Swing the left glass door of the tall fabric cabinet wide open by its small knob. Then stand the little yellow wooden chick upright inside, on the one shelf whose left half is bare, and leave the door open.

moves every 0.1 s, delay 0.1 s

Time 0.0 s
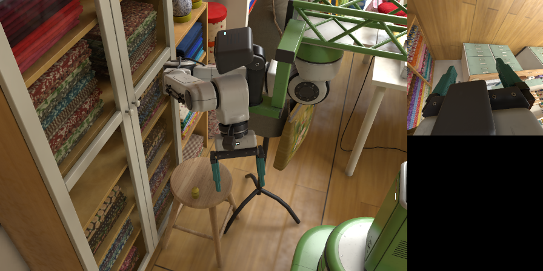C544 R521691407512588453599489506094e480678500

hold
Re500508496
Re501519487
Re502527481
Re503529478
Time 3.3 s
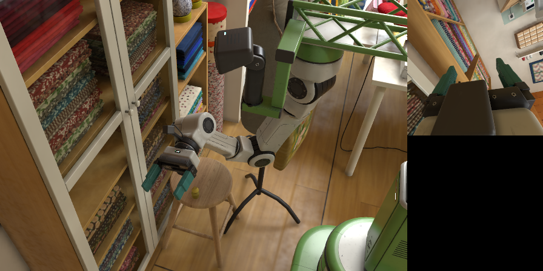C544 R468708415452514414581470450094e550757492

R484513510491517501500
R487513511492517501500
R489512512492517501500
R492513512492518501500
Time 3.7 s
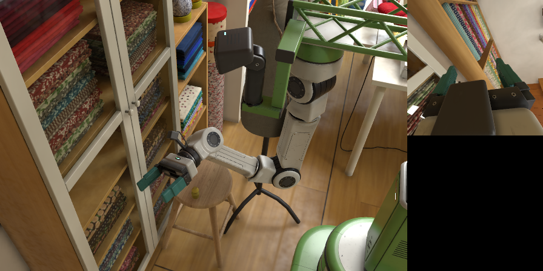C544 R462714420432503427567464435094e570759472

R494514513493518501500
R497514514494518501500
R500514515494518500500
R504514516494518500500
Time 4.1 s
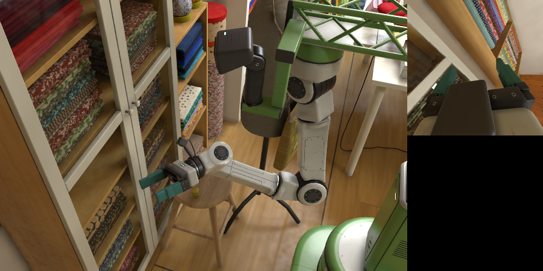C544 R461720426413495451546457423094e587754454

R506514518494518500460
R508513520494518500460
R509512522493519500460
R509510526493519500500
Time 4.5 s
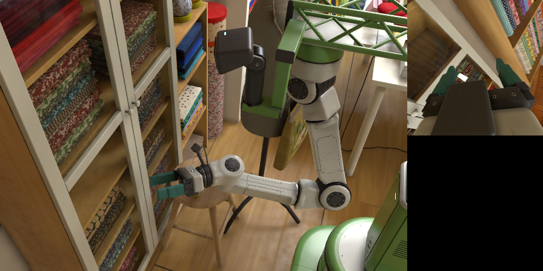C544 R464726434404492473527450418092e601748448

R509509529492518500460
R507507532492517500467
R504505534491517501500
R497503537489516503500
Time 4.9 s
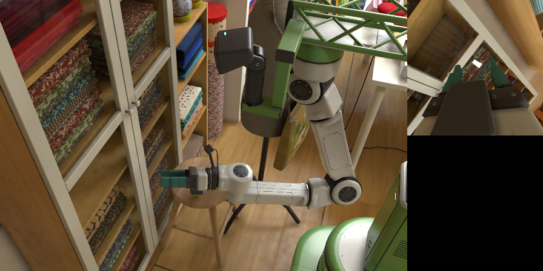C544 R466729450400491502504439421051e606749455

R489502540487514505500
R481500540487512507500
R476498538486512507500
R476496537486512507500
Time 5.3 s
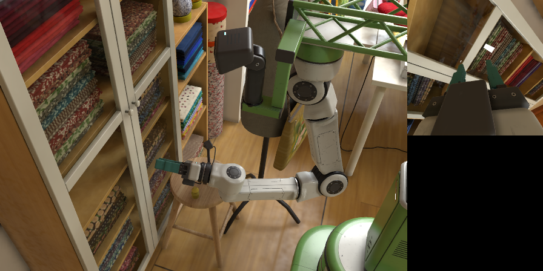C544 R459730464403485521497426433050e596755466

R478495536486511507500
R484490535486511506500
R490484535486512504500
R497480534486511502500
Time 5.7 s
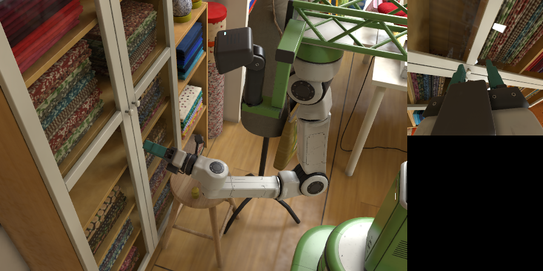C544 R452725480410483540494413451050e583758468

R501478533487510502500
R505480527489508501500
R505484520492506499500
R503491510496503499500
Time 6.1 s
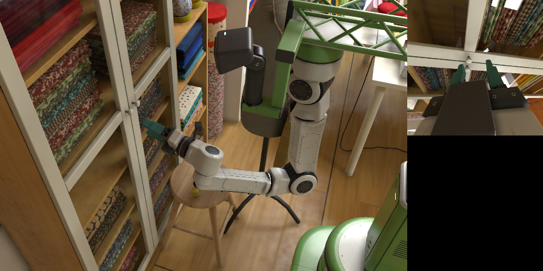C544 R452717492415490553490406466050e576759471

hold
R501499500
hold
R499500501499500500500
R495504509497501501500
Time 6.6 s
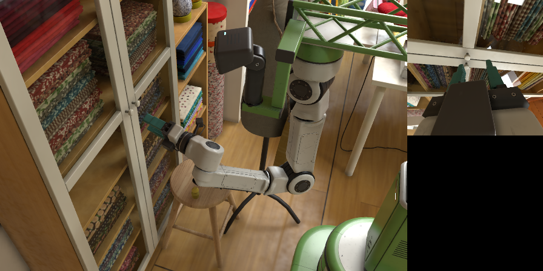C544 R453717493416492554489406468050e575759471

R490508519496501502500
R485509526495501502500
R482509528495501501500
R480506524496500501500
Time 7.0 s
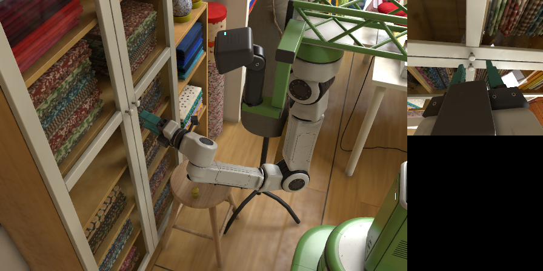C544 R446720502417493555491404475050e570760475

R480502520
R483499513
R487498508
R490498506
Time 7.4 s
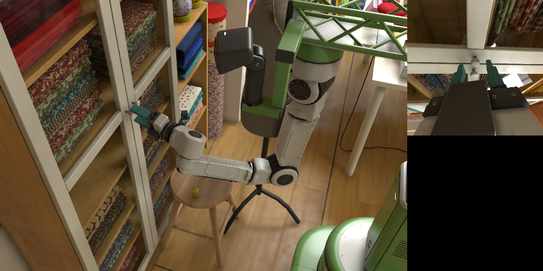C544 R439721508417494555491403476050e562759480

R491498505
R495499503
R498499501501500500500
R500500500
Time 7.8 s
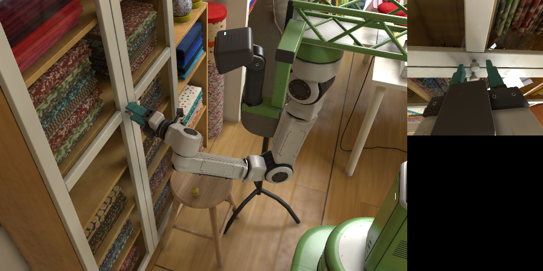C544 R436720510417494555491403476050e560759482

hold
hold
R498501500
R496501500500500500460
R496501500500500500460
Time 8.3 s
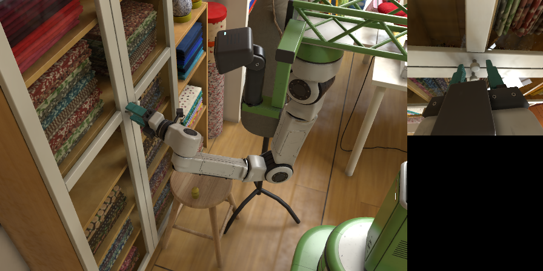C544 R436721510417493555491403476050e559759483

R498500499500500500460
R500500500500500500460
R501500500500500500464
hold
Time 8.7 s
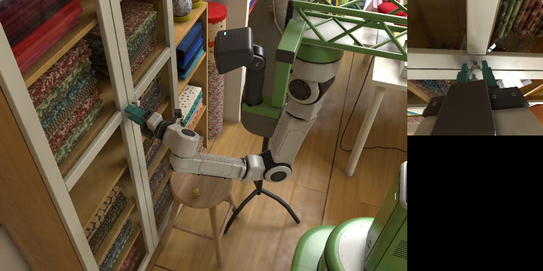C544 R435721510417493555491403475024e559759483

hold
hold
R501501500
R506501498499500499500
R512501494
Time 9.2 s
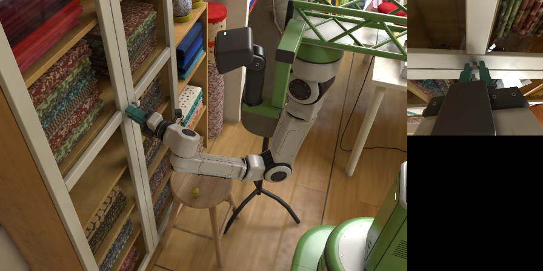C544 R436721509417493555491403476022e559759482

R521501490498500498500
R528501486498500498500
R534501481498501498500
R538501476498501498500
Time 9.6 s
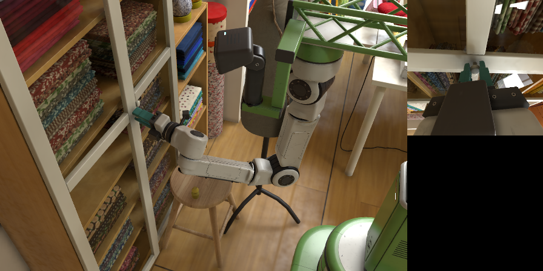C544 R445721505417496556489403477022e569760475

R540501472497500497500e538495470
R539501469497500497500
R537501467497500497500
R535501465497499498500
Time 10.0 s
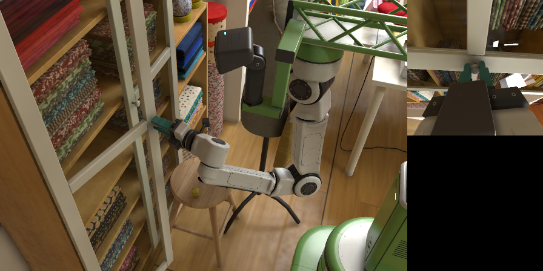C544 R462721493418502557485403481022e586757464

R533501463496499498500
R531501462496498498500
R529501460497498497500e530488487
R527501458497498497500e525488488
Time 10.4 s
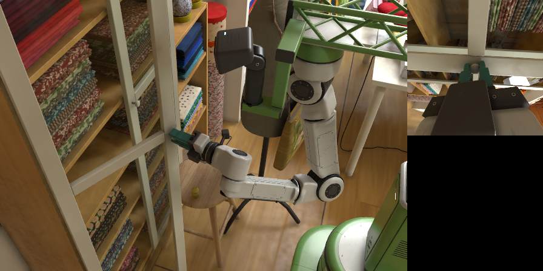C544 R477721477417507555482403486022e600752458

R524501456497498498500
R522501455497498498500
R519501454496497498500
R517501453496497497500
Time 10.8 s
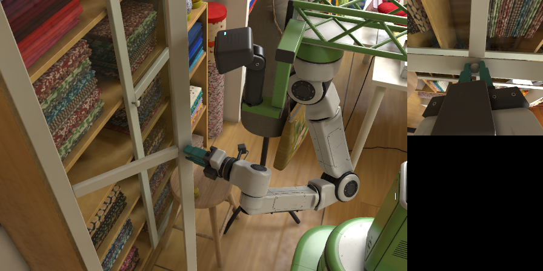C544 R487721459416512553480403490022e607749455

R514501452496496498500
R512501450496496498500e506490482
R509501449496496498500e505488478
R507501448496495498500e503487475
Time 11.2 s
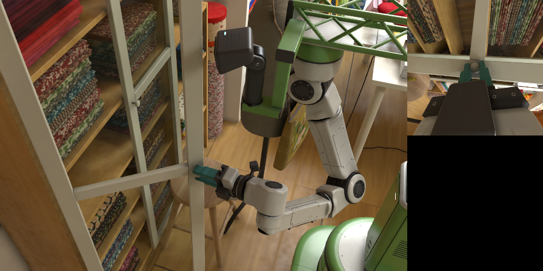C544 R494721438414517549478403495022e608745447

R503500448495494497500e502487474
R501500448495495498500e499485472
R497500448495495499500
R495500448495495499500
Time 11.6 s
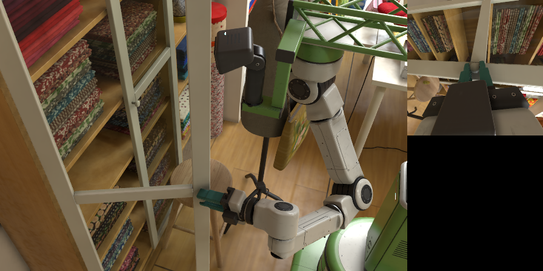C544 R496721414412523542475403501022e609738436

R492500449496496500500
R490500451496496500500
R488500454496495500500
R487500459496496500500
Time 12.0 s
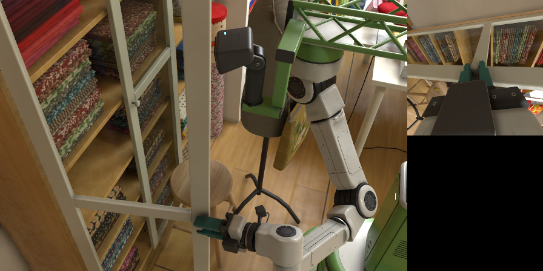C544 R493721395410525536475403505022e605732424

R488500467497497500500
R490500475497497500500
R492500482
R494499488499499500500
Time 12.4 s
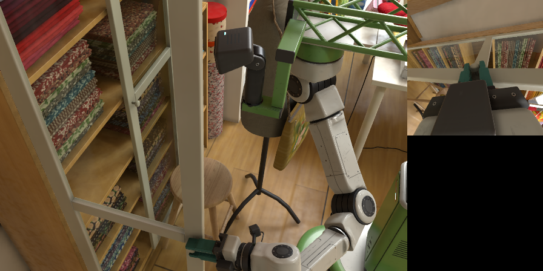C544 R489721382409526531475404509022e600727417

R497499494499499500500
hold
hold
R499499500500499500524
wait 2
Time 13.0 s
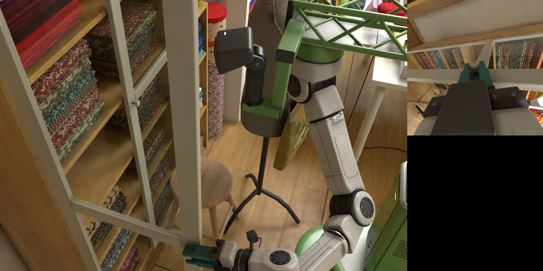C544 R488721379409527531475404509022e599727416

hold
hold
hold
R502500500
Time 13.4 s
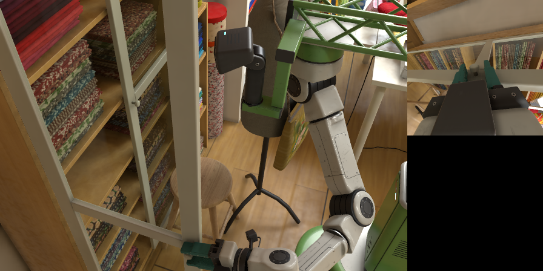C544 R488721379409527531475404509046e599727416

R505498497
R510496495
R517494492
R524493493
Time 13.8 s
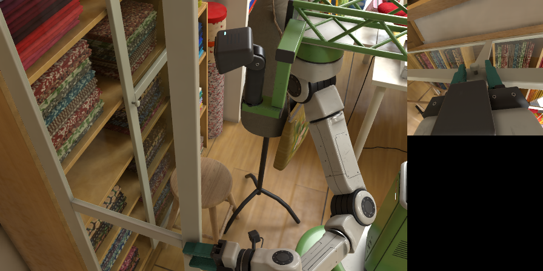C544 R491720378409527530475404509046e601726417

R531499502498501499500
R534507515496503498500
R527518529494505497500
R516526539492507496500
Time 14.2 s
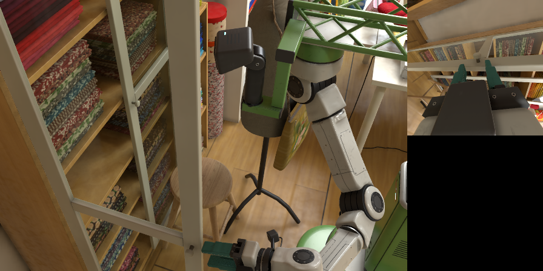C544 R504721381410530531473405514046e610728424

R500532543490508495500
R489535541489508495500
R484537540489508494500
R484536541489508494500
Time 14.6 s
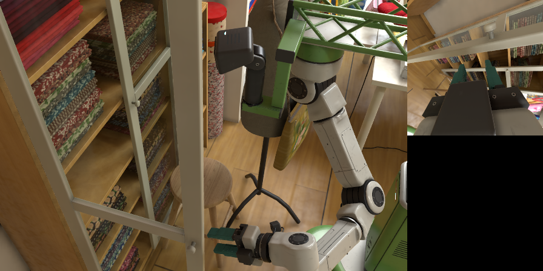C544 R501737401417543536468411533046e611734431

R486535541489508495500
R487535540489507495500
R487536540489507495500
R488535541489508496500
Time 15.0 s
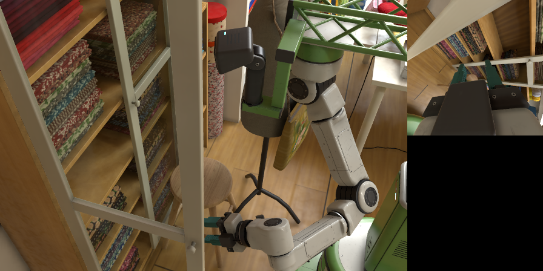C544 R495753418425555536466420550046e609739437

R489535541490508496500
R490534541490508496500
R491534541489508497500
R492534541489508497529
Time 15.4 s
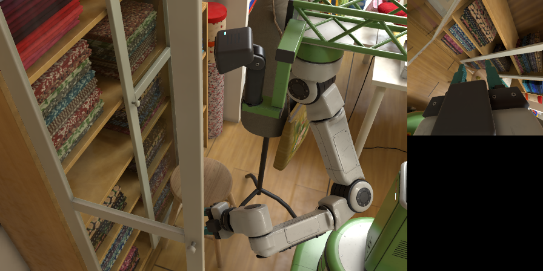C544 R490768436432564536470431566046e607742441

R494534541489507497500
R495534542489507498500
R496534542490508499500
R497534542490508499500
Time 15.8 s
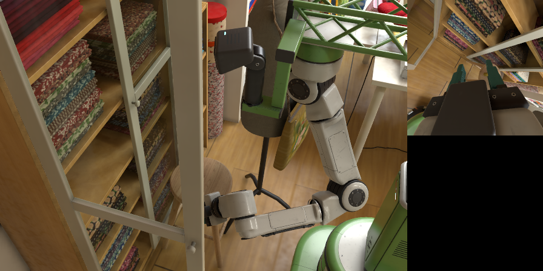C544 R487781452437571532474442578059e606745444

R498534542490508499500
R500533542490507500500
R501533542489507500500e493505505
R503533542489508500500
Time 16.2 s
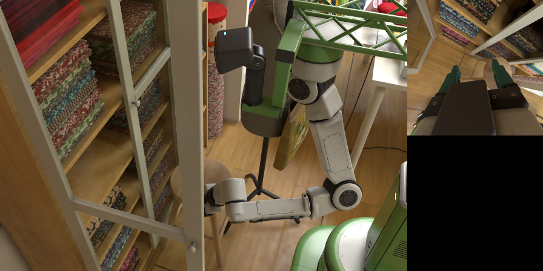C544 R486798472442577527484457589075e603747447

R504533542490508501500
R505533542490508502500
R507533542490508502500
R509533541490508502500
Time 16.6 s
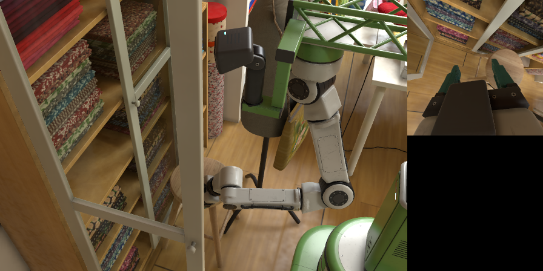C544 R487811488443579522495470595075e599750452

R510533541491508503500
R511533540491508504500
R512533540491508505500
R514532539491509505500
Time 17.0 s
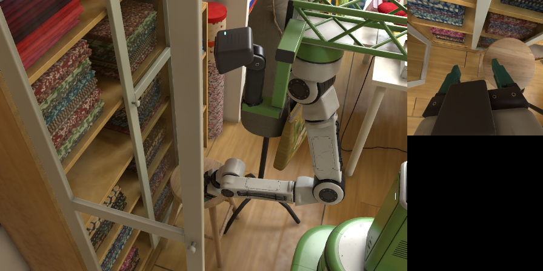C544 R492827508441579518509485598075e596753459

R515530537492509505500
R515528534493509505500
R514523528494508504500
R511517522496506504500
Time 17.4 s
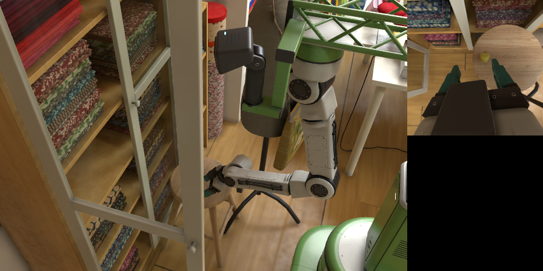C544 R497838521438576517522496598075e593756465

R507510513498503502500
hold
hold
hold
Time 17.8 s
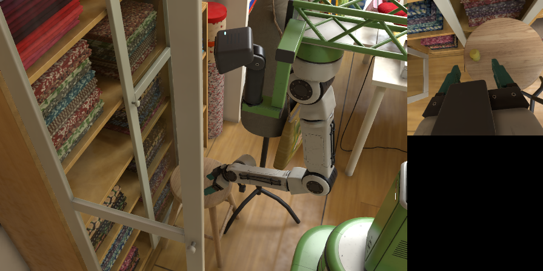C544 R499842526436575517526500597075e593756467

R494510503500499500500
R488520507500498500500
R483527509500497500500
R480530509500497500500
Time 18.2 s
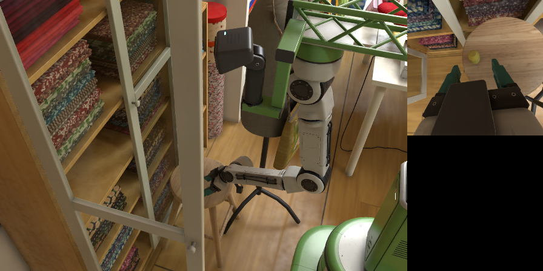C544 R495849528436575515523500597075e586758473

R480527507
R483521505
R488515503500500500500
R491510502
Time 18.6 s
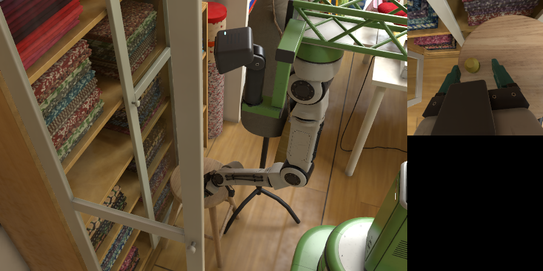C544 R487859531435575515521500598075e575760480

R493507501
R494506501
R497504501
hold
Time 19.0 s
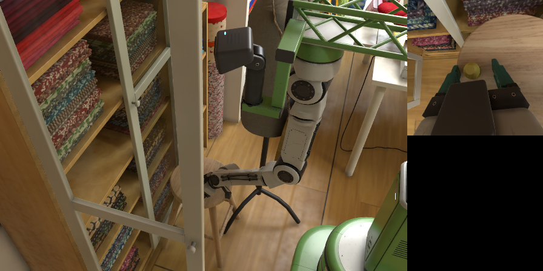C544 R485861531435575515521500598075e571760482

hold
R500500500500500500460
R500500500500500500460
R500500500500500500460
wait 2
R500499500500500500460
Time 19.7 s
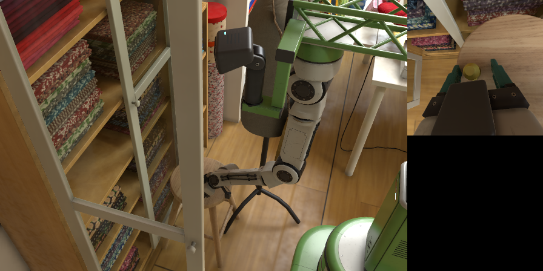C544 R485862531435575515521500598062e570760482

R500499500500500500460
R500500500500500500460
R500500500500500500461
hold
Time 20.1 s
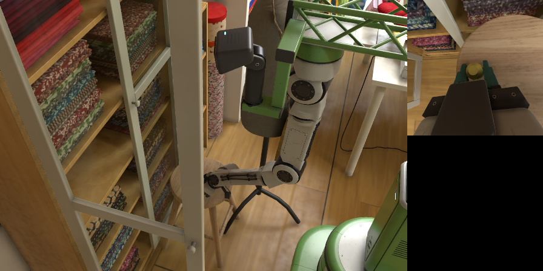C544 R485862531435575515521500598035e571760482

hold
hold
R501496500
R502490500
R502483501
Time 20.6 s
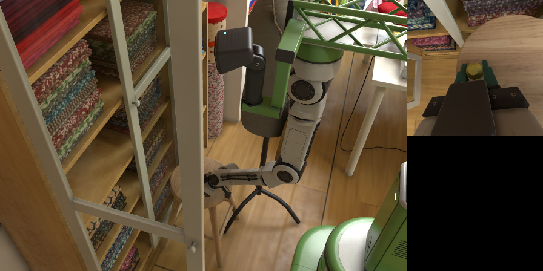C544 R485860531436575514521500598035e572760481

R501477501
R496471498
R487466496
R476464493500498500500
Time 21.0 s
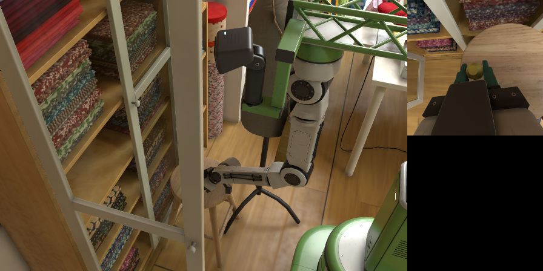C544 R484850531436575514521500598035e578759477

R469464490500496500500
R468461490
R470459491500498501500
R471459490
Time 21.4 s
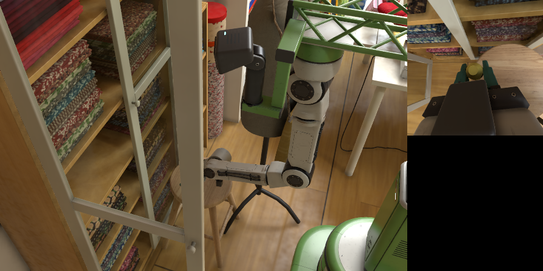C544 R472833527435575512518499598035e577760477

R471459488
R472459487
R473459486
R474459485
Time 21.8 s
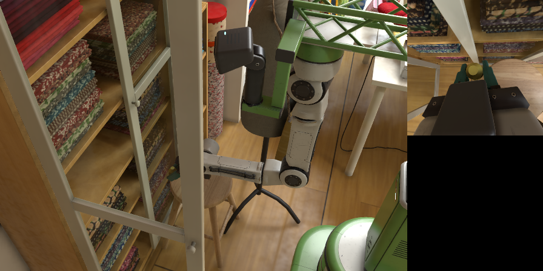C544 R460816521435575512517500598035e573760479

R475458484500501500500
R476458483
R476458482500502500500
R477458482
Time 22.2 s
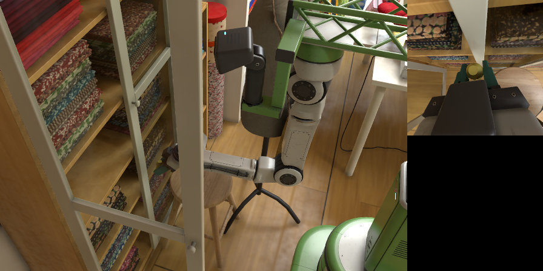C544 R449798514435575513519499598035e566760481

R479458481500502500500
R481461482500502500500
R483464483500502500500
R486470486
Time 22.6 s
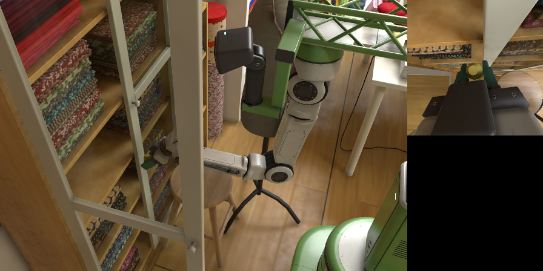C544 R440779505435575515522499597035e557759483

R490476488500501500500
R495487493
R498495498
hold
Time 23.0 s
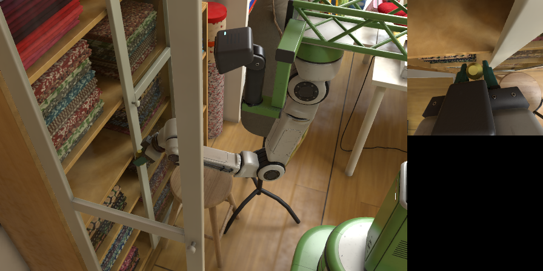C544 R437772502436575516523499597035e553758484

hold
R490501498499501500500
R479503496499502500500
R469505495500502500500
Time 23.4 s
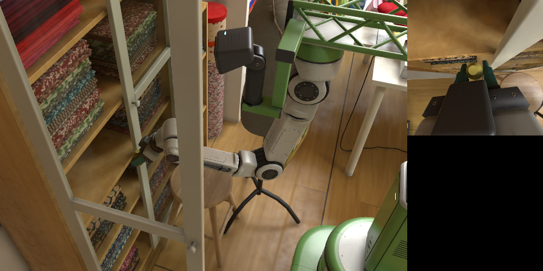C544 R433773501436575516525500597035e549757485

R464506495500502500500
R458506495500502500500e464488510
R455506496500503500500e461485510
R456505504500503501500e461482509
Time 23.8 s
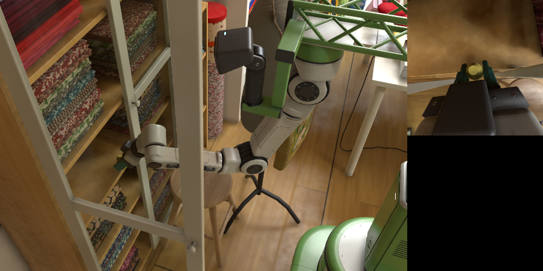C544 R415776499437575519529500596035e534752488

R459503509500503501500
R466498513
R473494511500502501500
R482498508
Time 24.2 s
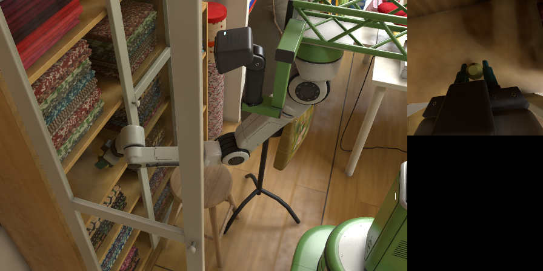C544 R399775503437574522532500595035e520744490

R490505504
R497508502
R499508501500500500500
R501508500
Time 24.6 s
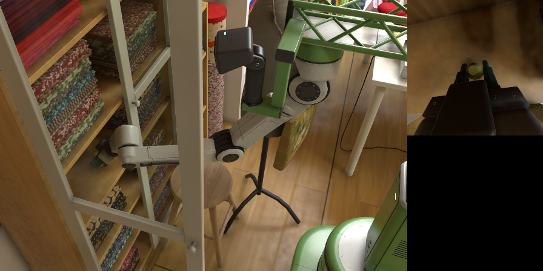C544 R397779504437575522533500595035e518743490

R501507500500500500525
R501504499
R501502500
hold
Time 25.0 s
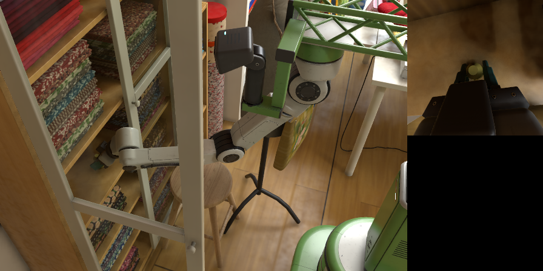C544 R398781503437575522532500595043e519743490

hold
hold
hold
hold
R502495499500500499500
